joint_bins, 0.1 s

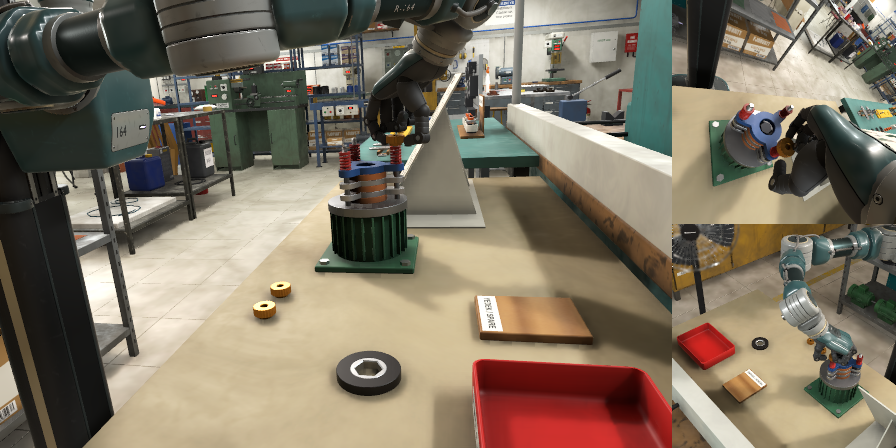R joints 93 31 -86 73 129 -95 -86, 533 -60 167, -1 0 -100, -66 75 1, 20, tips 17 22 106, 17 71 107, 6 43 74, -10 40 66, -22 39 60. Torso joints 610. Base. Camera 484 -772 264, -6 96 -28, 100 5 -7

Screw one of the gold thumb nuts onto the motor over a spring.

132 117 120 118 126 109 92 55 128 128 128 128 128 128 128 128 128 128 128 128 128 128 128 128 128 128 128
